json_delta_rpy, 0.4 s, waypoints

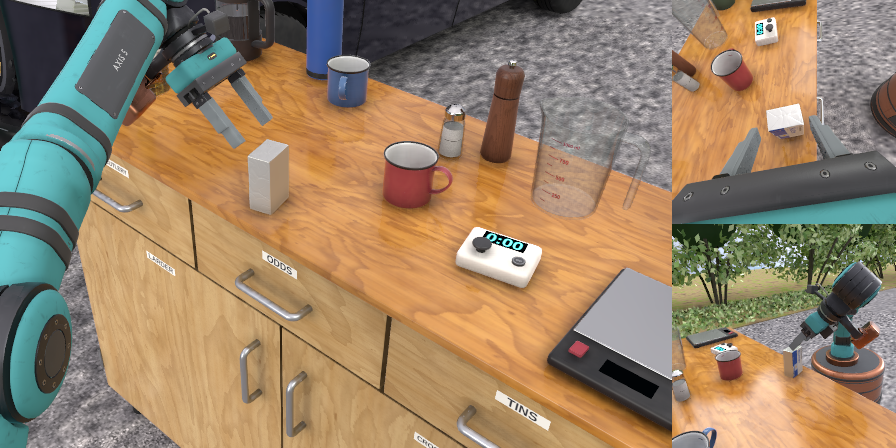R 895 479 122, 21 -65 -73, -95 -31 0, 68. Camera 302 -222 607, 61 54 -58, 68 -73 4

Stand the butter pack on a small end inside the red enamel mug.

{"arm": {"position": {"x": 5.8, "y": -21.6, "z": -26.8}, "rotation": {"roll": 0.1, "pitch": 0.4, "yaw": -0.9}}}
